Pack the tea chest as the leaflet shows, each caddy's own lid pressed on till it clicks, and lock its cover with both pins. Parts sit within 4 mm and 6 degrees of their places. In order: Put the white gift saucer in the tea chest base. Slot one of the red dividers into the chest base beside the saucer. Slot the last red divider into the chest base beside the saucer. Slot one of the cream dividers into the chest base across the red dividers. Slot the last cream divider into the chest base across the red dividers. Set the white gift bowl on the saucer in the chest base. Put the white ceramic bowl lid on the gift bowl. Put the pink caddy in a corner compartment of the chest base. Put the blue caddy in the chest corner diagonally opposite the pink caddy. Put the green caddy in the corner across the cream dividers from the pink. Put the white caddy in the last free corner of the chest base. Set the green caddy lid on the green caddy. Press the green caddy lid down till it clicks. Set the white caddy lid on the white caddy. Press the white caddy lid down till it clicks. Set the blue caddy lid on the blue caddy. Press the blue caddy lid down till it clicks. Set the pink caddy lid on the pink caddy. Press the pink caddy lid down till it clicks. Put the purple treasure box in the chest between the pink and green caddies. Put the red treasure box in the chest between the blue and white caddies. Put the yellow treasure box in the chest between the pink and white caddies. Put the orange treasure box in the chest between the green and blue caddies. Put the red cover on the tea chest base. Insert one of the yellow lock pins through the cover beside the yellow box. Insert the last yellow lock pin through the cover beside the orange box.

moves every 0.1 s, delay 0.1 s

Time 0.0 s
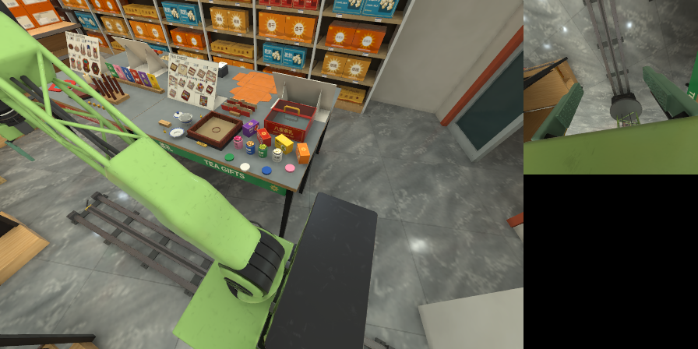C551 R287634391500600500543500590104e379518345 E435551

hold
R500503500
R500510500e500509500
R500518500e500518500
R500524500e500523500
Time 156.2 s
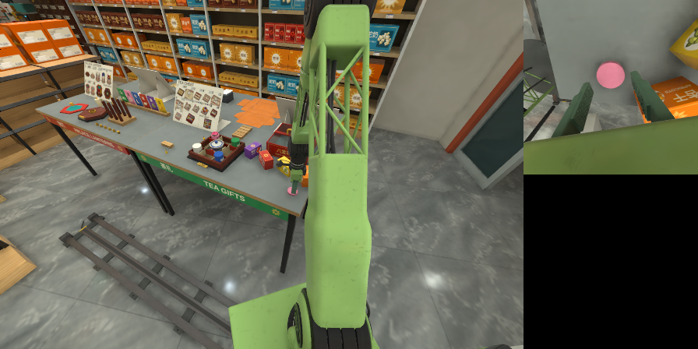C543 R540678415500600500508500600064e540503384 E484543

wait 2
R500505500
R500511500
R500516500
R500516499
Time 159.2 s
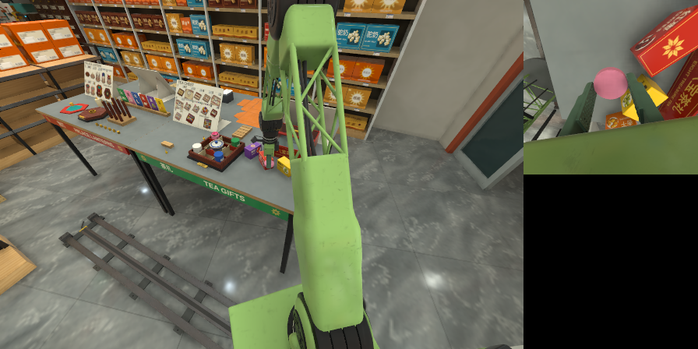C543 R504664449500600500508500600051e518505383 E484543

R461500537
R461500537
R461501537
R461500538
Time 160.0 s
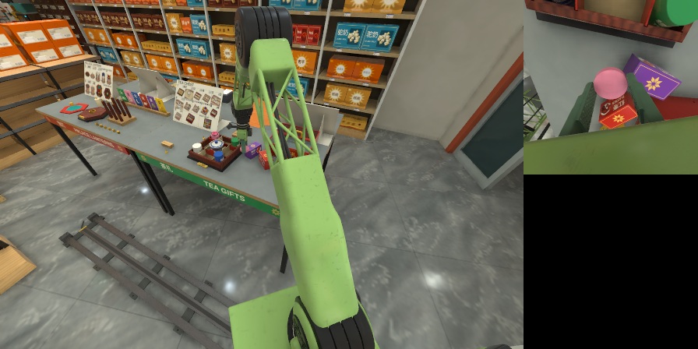C543 R472664478500600499508500600051e499523397 E484543

R461500537
R461500537
R461501538
R461501537
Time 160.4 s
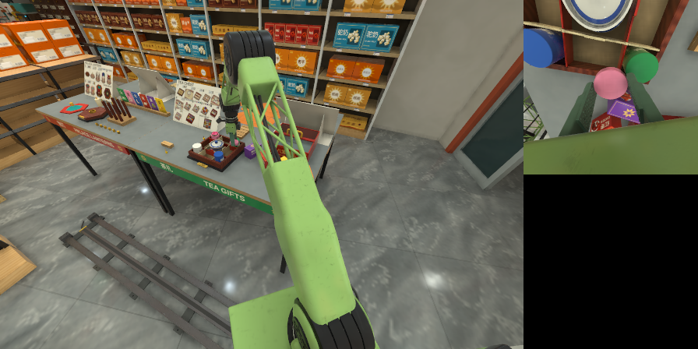C543 R455664494500600499508500600051e489537404 E484543

R462501537
R461500537
R461500538
R462501537
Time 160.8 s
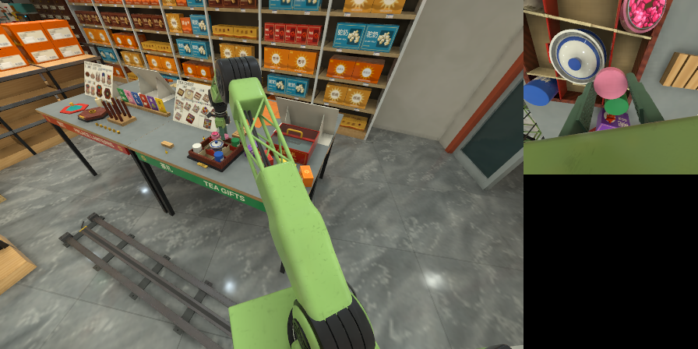C543 R437664512500600499508500600051e480555413 E484543

R465501534
R469501530
R478501522
R487501513
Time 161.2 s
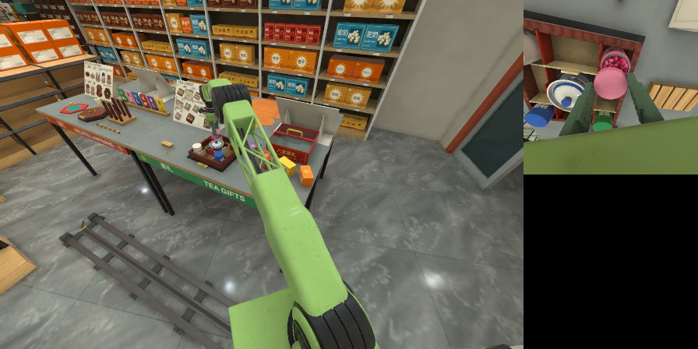C543 R426664522500600500508500600051e473576419 E484543

R494499506
hold
hold
hold
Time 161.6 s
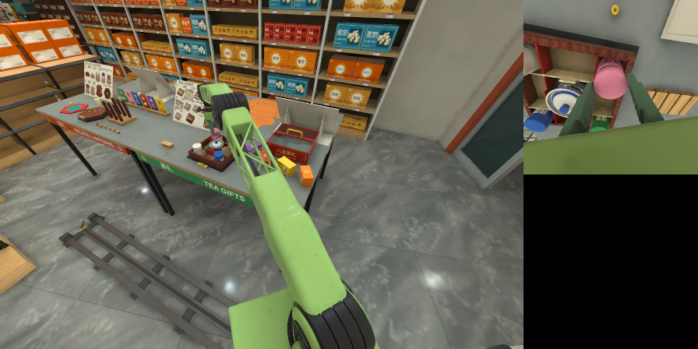C543 R424664524500600500508500600051e471579420 E484543

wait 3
R500501499
R501503499
R501505499
R501506499
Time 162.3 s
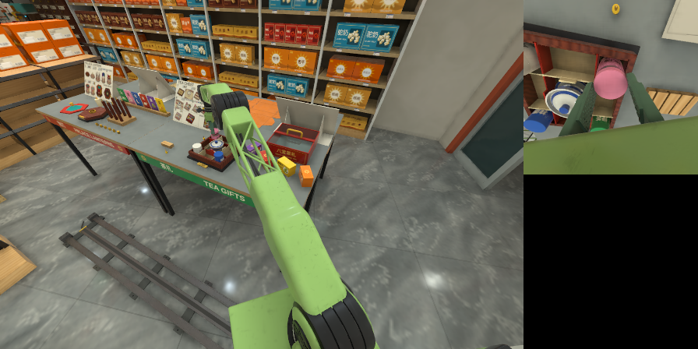C543 R425665523500600500508500600051e472579420 E484543

R500505499
R500504500
R500504500
R500504500
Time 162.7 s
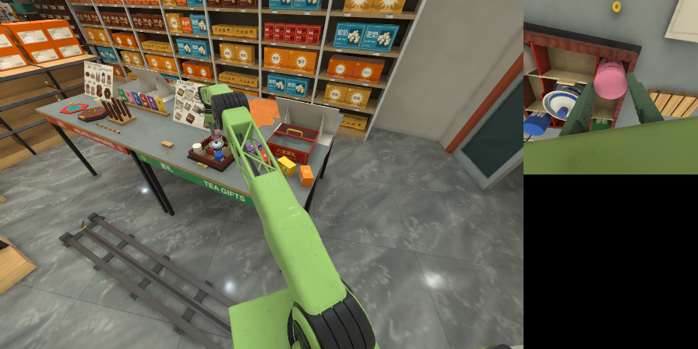C543 R425668523500600500508500600051e472579420 E484543

R500503500
R500503500
R500503500
R500502500
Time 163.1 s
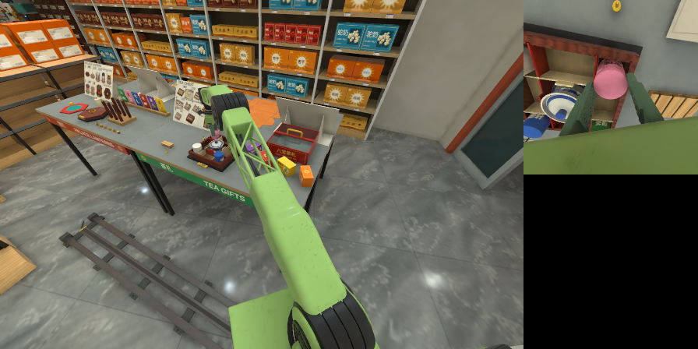C543 R425669523500600500508500600051e471580421 E484543

R500502500
hold
hold
R500500500500500500510
R500501500500500500507
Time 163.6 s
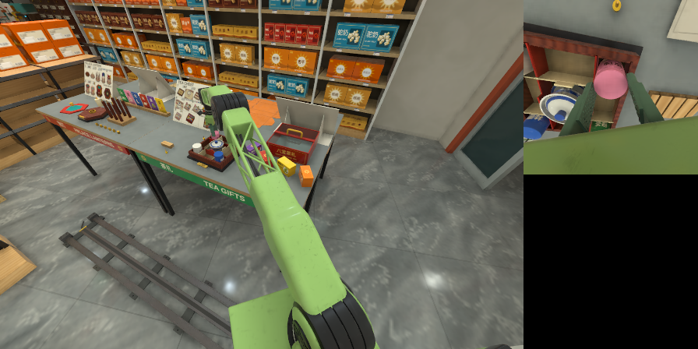C543 R425669523500600500508500600051e471580421 E484543

hold
R500500500
hold
R500496500
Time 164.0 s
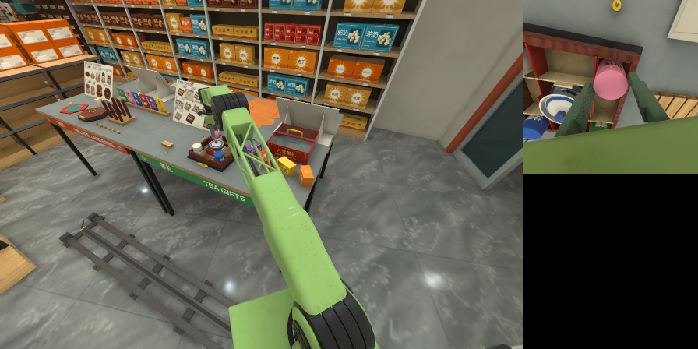C543 R425669523500600500508500600058e471580421 E484543

R500493501
R499491500
R499493500
R500496500
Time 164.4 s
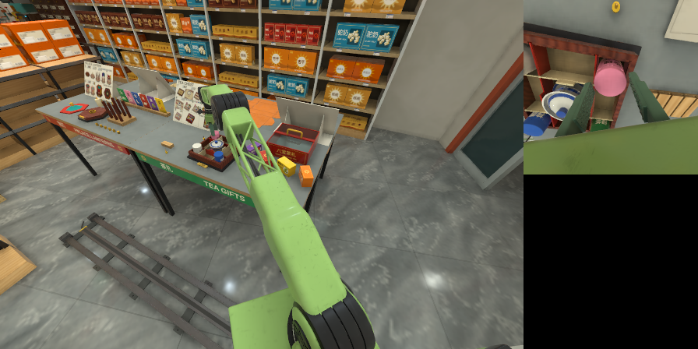C543 R424666523500600500508500600058e471579420 E484543

hold
R500500500500500500472
R500501500
hold
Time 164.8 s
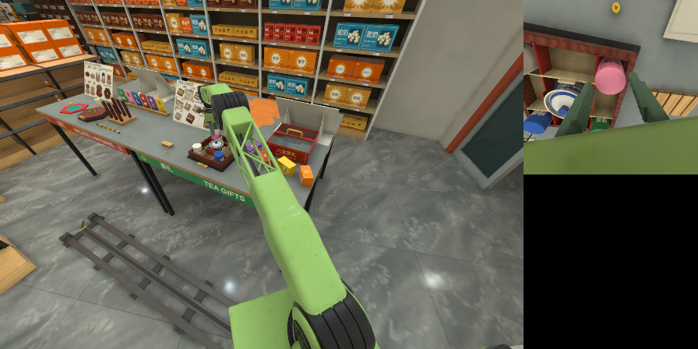C543 R424666523500600500508500600055e472579420 E484543

hold
hold
hold
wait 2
R500502500
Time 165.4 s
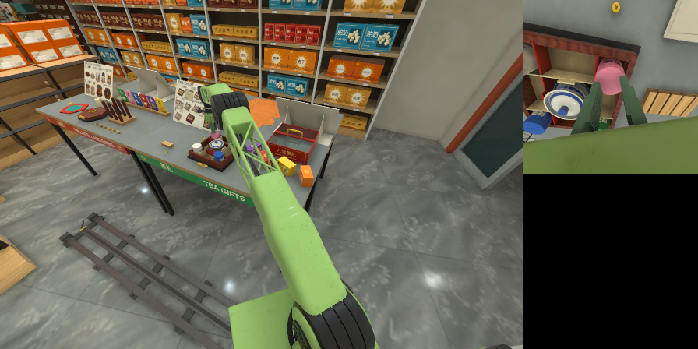C543 R425666523500600500508500600030e472579420 E484543

R500504500
R500507500
R500507500
R500507500
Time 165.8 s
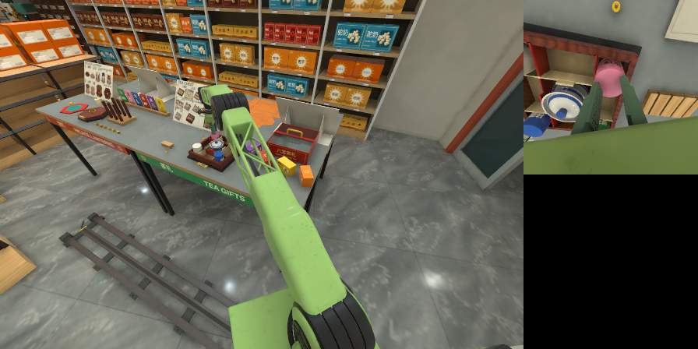C543 R424668523500600500508500600030e471580421 E484543

R500508500
R500510500
hold
R500509500
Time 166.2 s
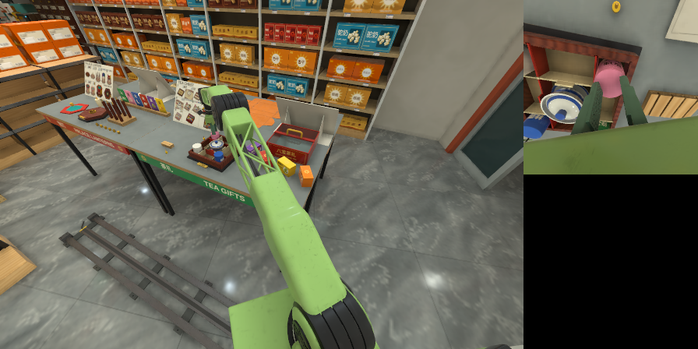C543 R424668524500600500508500600030e471580421 E484543

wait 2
R500499500
R502490499500499500538
R512480492500491500500
R524476484500484500500
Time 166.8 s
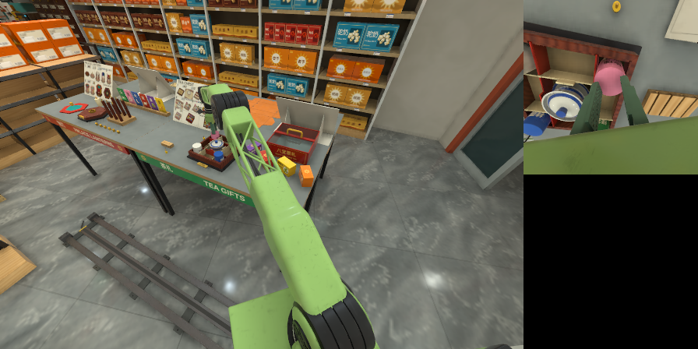C543 R426665522500600500503500600042e473575419 E484543

R537485478500481500500
R544498473500480500500
R547503470500480500500
R547503469499480500500
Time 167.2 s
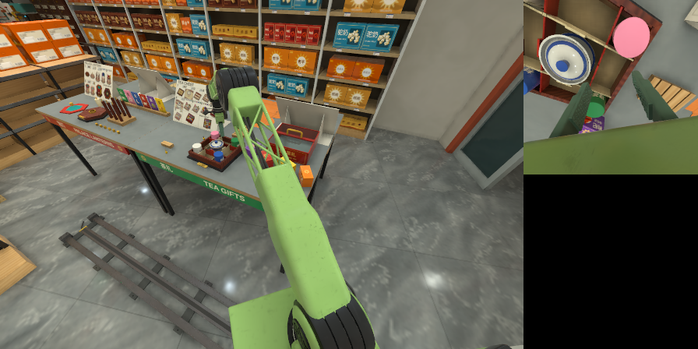C543 R444662511500600501474499597068e483552413 E484543

R548503470499481500500
R548504471500481500500
R548503470500481499500
R547504471499481499500
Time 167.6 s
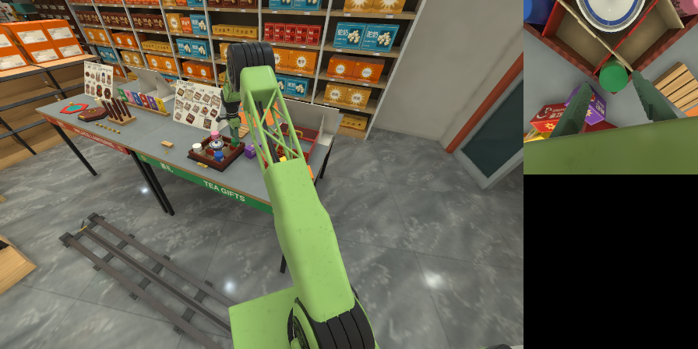C543 R467664497500600501445499583068e495537407 E484543

R543504473499482500500
R538503476500484500500
R528502482500488499500
R517501489500493499500
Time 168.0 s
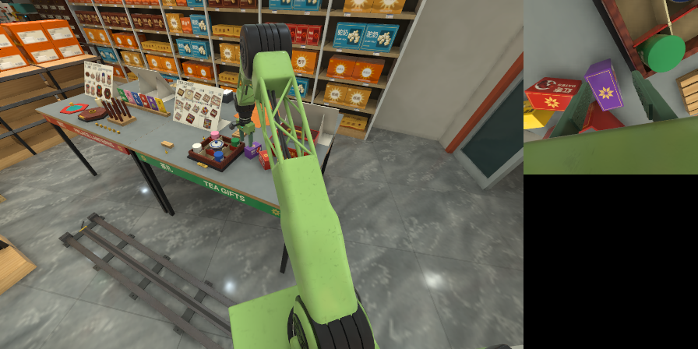C543 R480665489500600501429499571068e504528402 E484543

R508501495499497500500
hold
hold
hold
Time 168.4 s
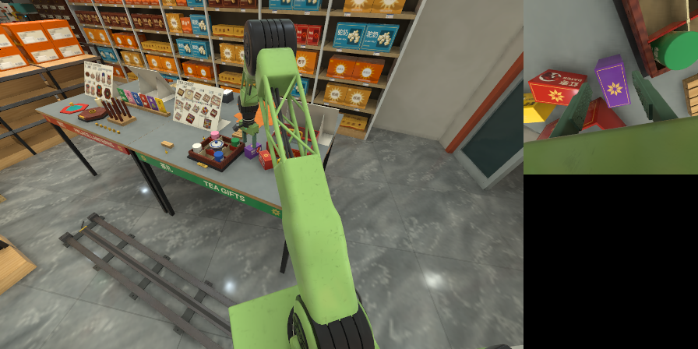C543 R482665487500600500427500569068e505527402 E484543

hold
hold
hold
R500507501
R500514501501500499500
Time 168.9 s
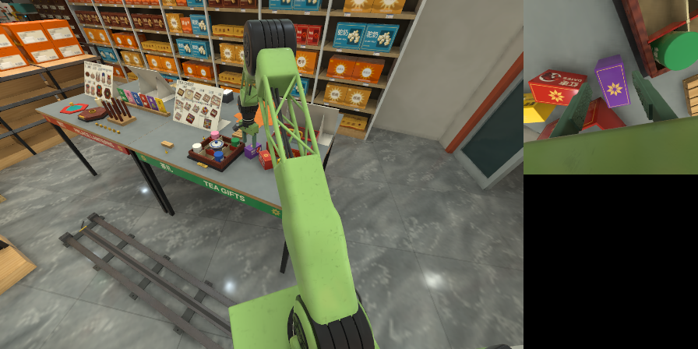C543 R482666487500600500427500569068e505528403 E484543

R501520501
R500520500
R501516501
R500511501
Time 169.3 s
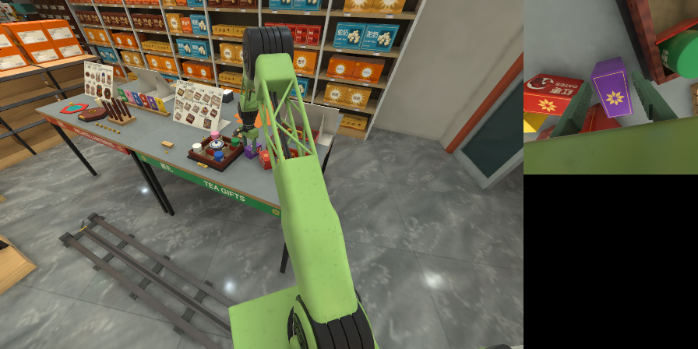C543 R483674488501600500427500569068e504532405 E484543

R500505500
hold
hold
R500500500500500500480
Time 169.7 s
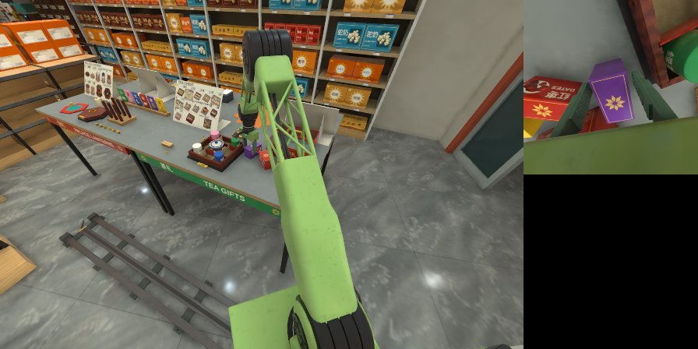C543 R482675488501600501427500569068e504533406 E484543

R500500500
hold
hold
hold
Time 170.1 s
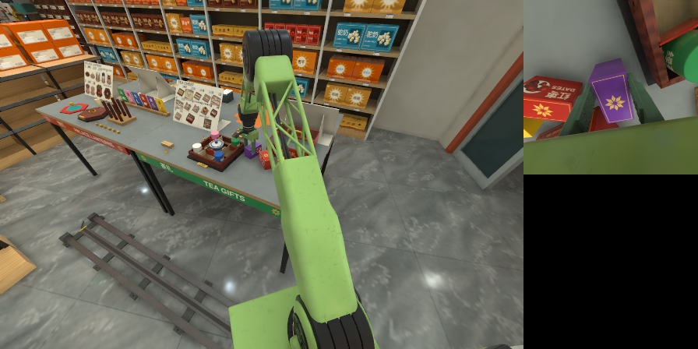C543 R482675488501600500427500569051e504533406 E484543

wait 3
R500491500500501500500
R500479500500503500500
R500463500500512500500
R497454502500522500500
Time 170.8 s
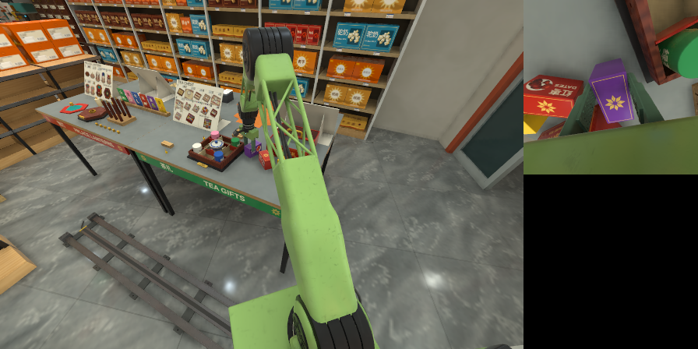C543 R482667488501600500433500574051e505528403 E484543

R487455508500528500500
R475466516500529500500
R464481523500528500500
R457490527500528500500
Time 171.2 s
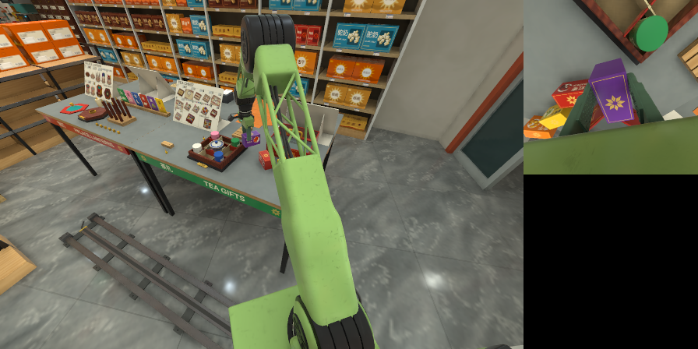C543 R475653492501600500464500593051e501527400 E484543

R453494529500527501500
R453496530500527501500
R454495530500527500500
R454496530500527500500
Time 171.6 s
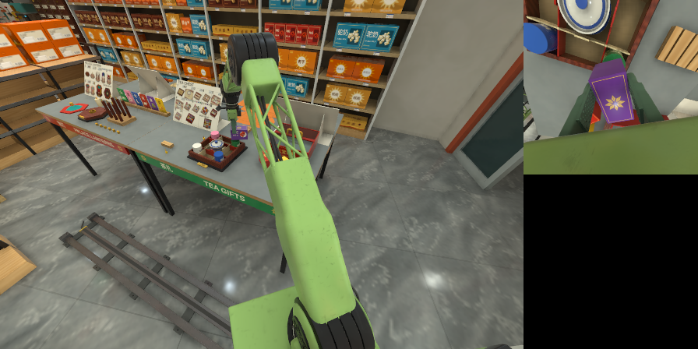C543 R456650505500600499504501600051e490540407 E484543

R454498529501527500500
R459502526501526500500
R474518516501521500500
R491533507500514501500
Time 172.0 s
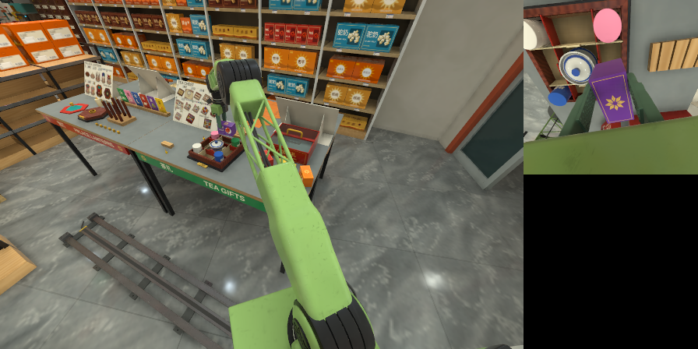C543 R438650516500600500541500591051e480557414 E484543

R499530501500507501500
R500520500
R500508499
hold
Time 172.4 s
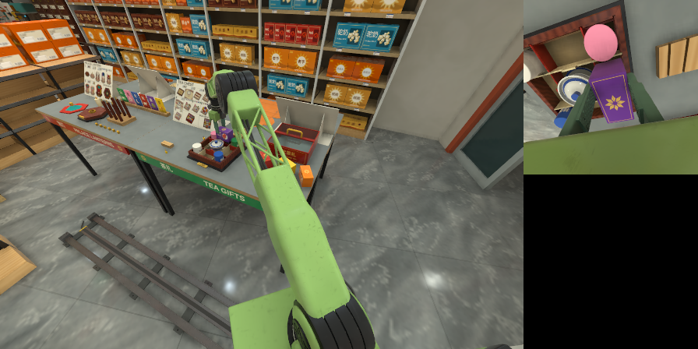C543 R436661517500600500550501587051e479561416 E484543

hold
R500499500
hold
hold
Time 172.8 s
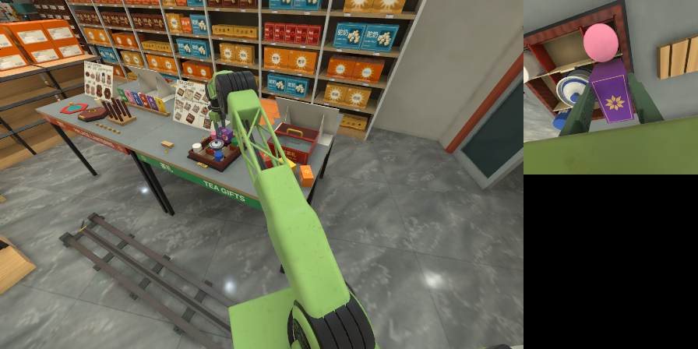C543 R436661517500600500550501587051e479561416 E484543

hold
R500500500500500499500
R501502500500500498500
R500505500500500498500
R500505500
R500505500
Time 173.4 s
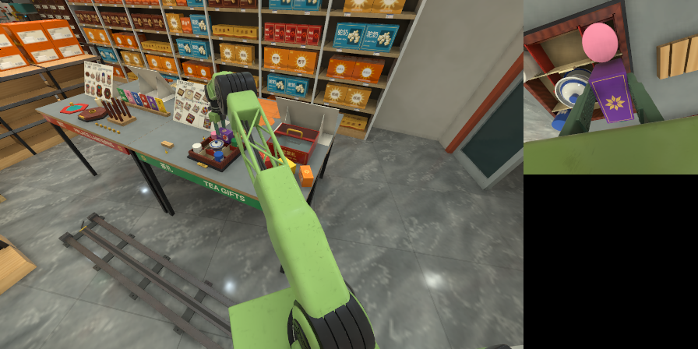C543 R437663517502600500550499587051e478563416 E484543

R501505500
R500505500
R500505500
R500505500
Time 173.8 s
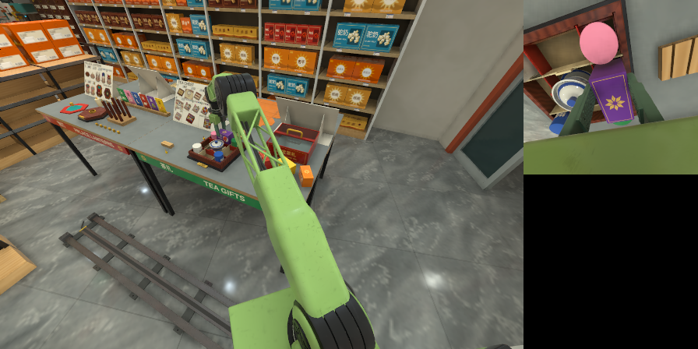C543 R437665517502600500550499587051e478564416 E484543

R500506500
R500505500
R500505500
R500505500
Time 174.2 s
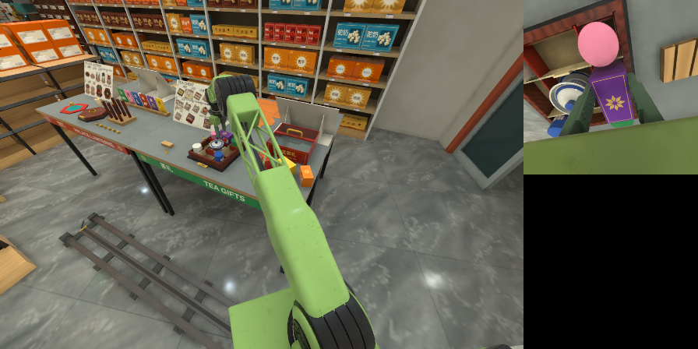C543 R437667517502600500550499587051e478565417 E484543

R500505499
R500505499
R500505500
R500505500
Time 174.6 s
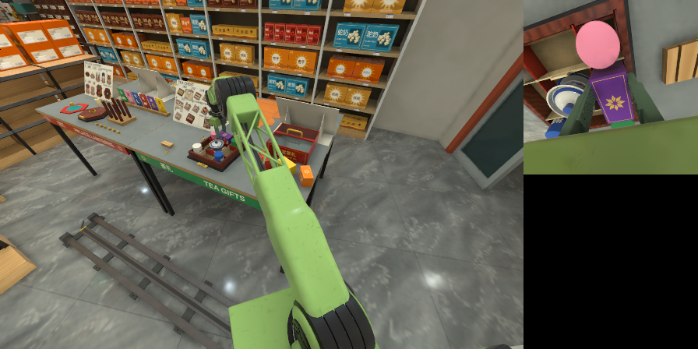C543 R437670517502600500550499587051e478566417 E484543

R500504500
R500503500
R500503500
R500502500
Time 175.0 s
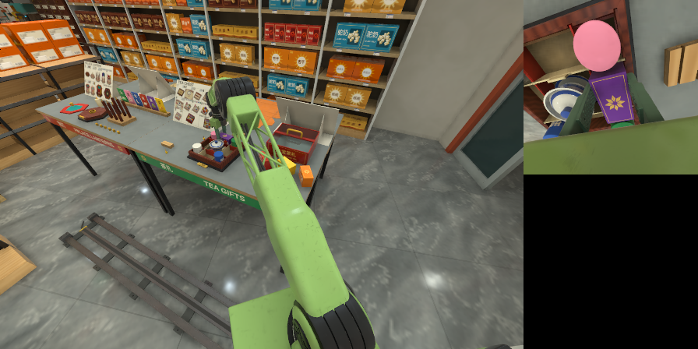C543 R437672517502600500550499587051e478567418 E484543

hold
hold
hold
R500500500500500500505
hold
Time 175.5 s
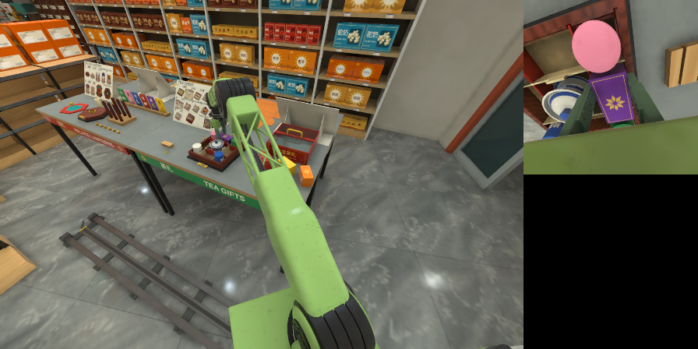C543 R437672517502600500550499587052e478567418 E484543

hold
hold
hold
hold
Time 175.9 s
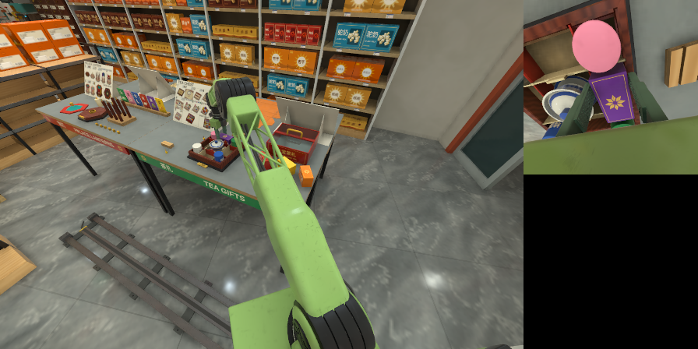C543 R437672517502600500550499587056e478567418 E484543

R500499500
R500491500
R501481500500501500512
R504467497500504500500
R510461493500508500500
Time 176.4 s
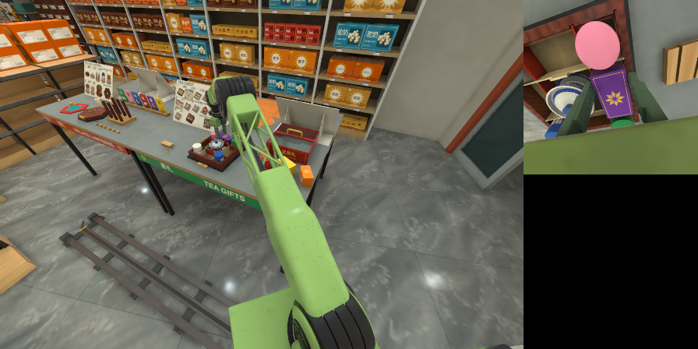C543 R437667517502600500551499586059e479562416 E484543

R525471485500510500500
R539489477500511500500
R546499472500511500500
R546499470500511500500
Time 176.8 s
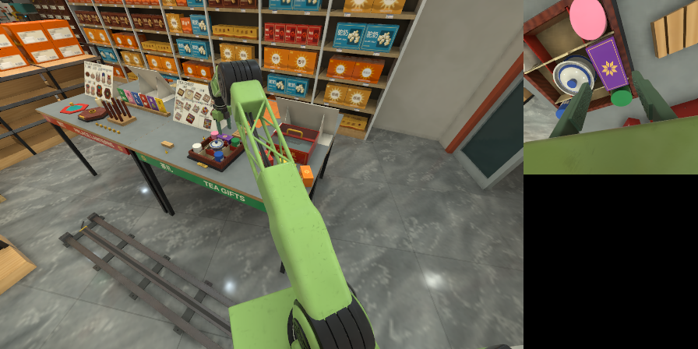C543 R449657509501600500563499578068e488545410 E484543

R546499471500511500500
R547500472500511500500
R546499471500511500500
R546499471500511500500
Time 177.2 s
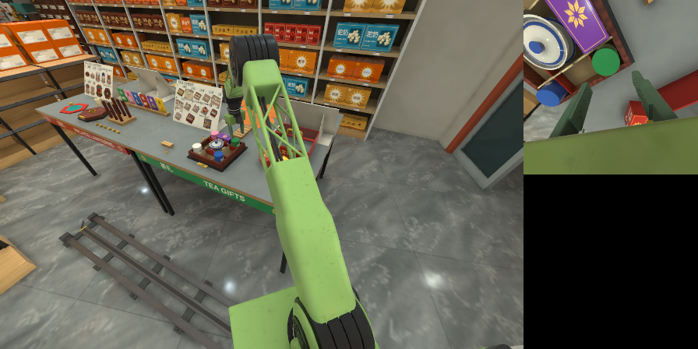C543 R469657497501600500575499566068e499530403 E484543

R546500472499511500500
R547500472499511500500
R546500472500511500500
R545501472500511500500
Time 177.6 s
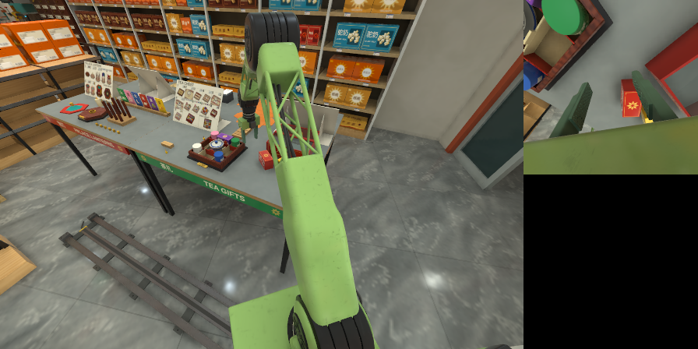C543 R489657485501600500585499553068e511519397 E484543

R538508476500511500500
R529517482500510500500
R516519490499508500500
R506516496499505500500
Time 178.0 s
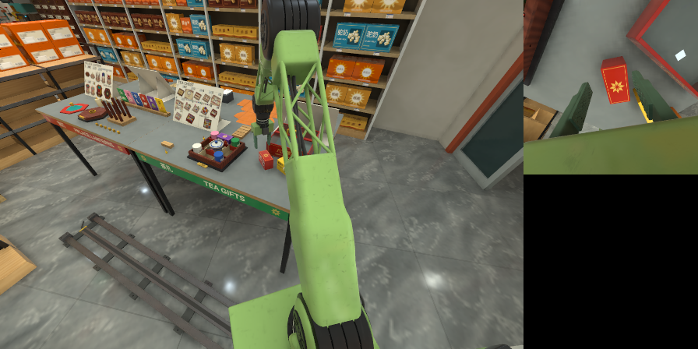C543 R503662476500600501592500540068e518517396 E484543

R501509500
hold
hold
hold
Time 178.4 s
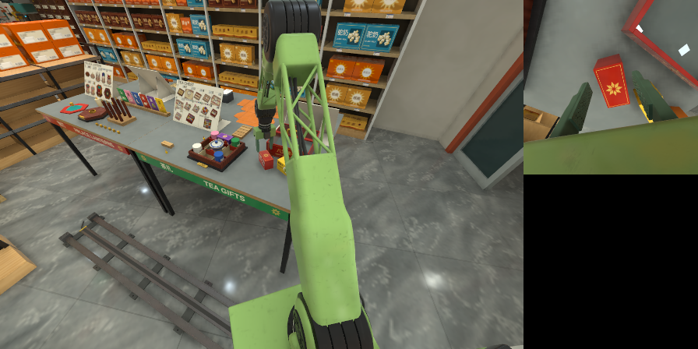C543 R504665475500600500593500537068e518518397 E484543

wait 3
R499507500
R499514500
R499520500
R500520500
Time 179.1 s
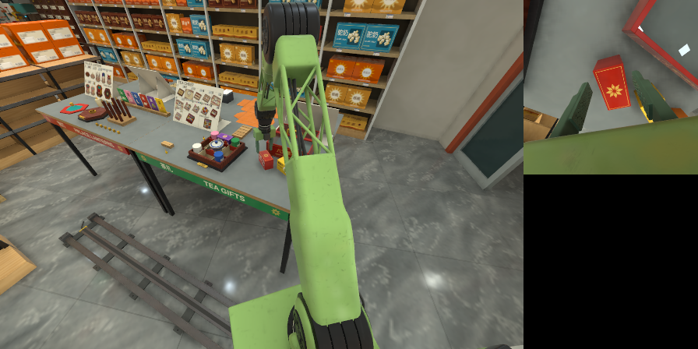C543 R504669475500600500593500537068e517521399 E484543

R500517500
R500511500
R500505499
hold
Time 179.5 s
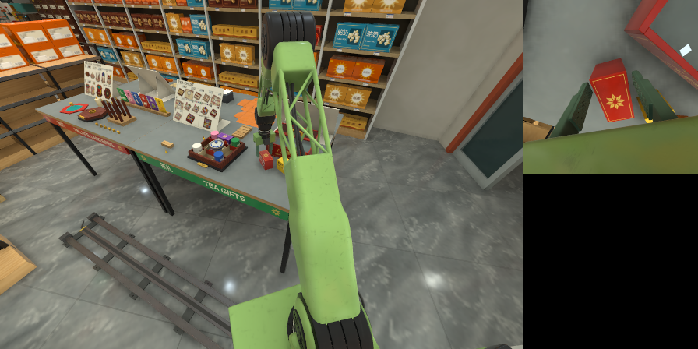C543 R504675475500600500593500537068e517523402 E484543

R500500500
R500500501500500500480
hold
hold
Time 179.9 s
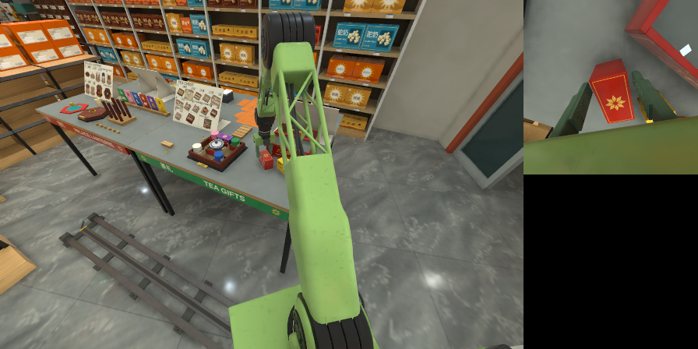C543 R504675475500600500593500537063e517524402 E484543

hold
hold
hold
R500492500
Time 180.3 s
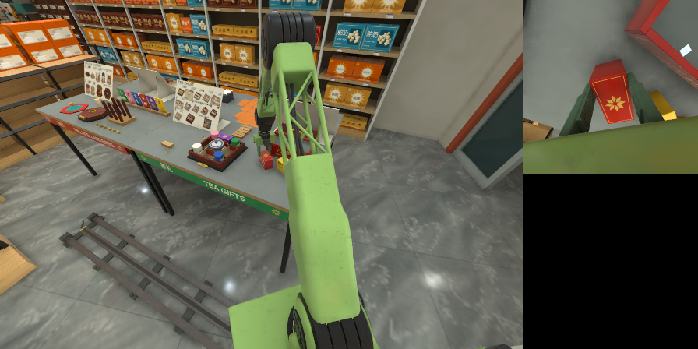C543 R504675475500600500593500537051e517524402 E484543

R499482500500499500500
R496468499500495500500
R490460500500492500500
R474467502500490500500
